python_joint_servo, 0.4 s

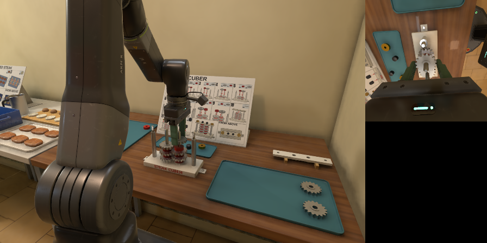R joints -11 26 103 0 51 -79, 458 14 116, 0 0 -100, -100 -1 0, 54. Torso joints 414. Base. Camera -153 -271 443, 85 37 -37, 40 -92 -1
arm.servo_j([-0.199, 0.449, 1.796, -0.001, 0.893, -1.382])
arm.gripper.move(0.054)
torso.move(0.414)
base.move(0.000, 0.000, 0.000)

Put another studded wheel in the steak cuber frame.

arm.servo_j([-0.199, 0.482, 1.812, -0.001, 0.844, -1.382])
arm.gripper.move(0.069)
